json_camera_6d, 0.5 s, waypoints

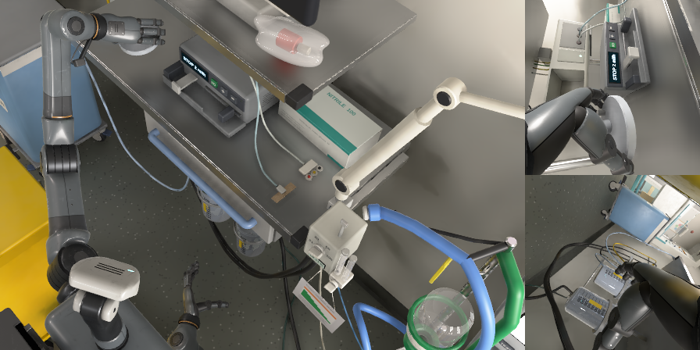R -159 350 1799, 74 -43 51, -65 -65 39, 96, tips 17 -30 112, 31 122 113, 6 124 114, -20 123 111. L -337 -373 1531, 10 -19 98, -100 -4 9, 96, tips 17 11 121, 30 -115 118, 6 -115 119, -19 -112 118. Camera 2136, 6 -56 -83
{"right": {"position": [-0.159, 0.350, 1.799], "rotation": [-0.169, 0.621, 0.765, -0.650, -0.654, 0.387], "gripper": 0.096, "thumb": [0.017, -0.030, 0.112], "index": [0.031, 0.122, 0.113], "middle": [0.006, 0.124, 0.114], "ring": [-0.020, 0.123, 0.111]}, "left": {"position": [-0.337, -0.373, 1.531], "rotation": [-0.019, 0.980, 0.197, -0.995, -0.038, 0.092], "gripper": 0.096, "thumb": [0.017, 0.011, 0.121], "index": [0.030, -0.115, 0.118], "middle": [0.006, -0.115, 0.119], "ring": [-0.019, -0.112, 0.118]}}

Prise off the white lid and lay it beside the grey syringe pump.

{"right": {"position": [-0.159, 0.350, 1.799], "rotation": [-0.161, 0.627, 0.762, -0.648, -0.650, 0.398], "gripper": 0.096, "thumb": [0.016, -0.030, 0.113], "index": [0.031, 0.122, 0.113], "middle": [0.006, 0.124, 0.114], "ring": [-0.020, 0.124, 0.110]}, "left": {"position": [-0.321, -0.359, 1.614], "rotation": [-0.096, 0.988, 0.123, -0.994, -0.101, 0.034], "gripper": 0.094, "thumb": [0.019, -0.021, 0.124], "index": [0.028, -0.094, 0.125], "middle": [0.006, -0.106, 0.121], "ring": [-0.019, -0.112, 0.118]}}
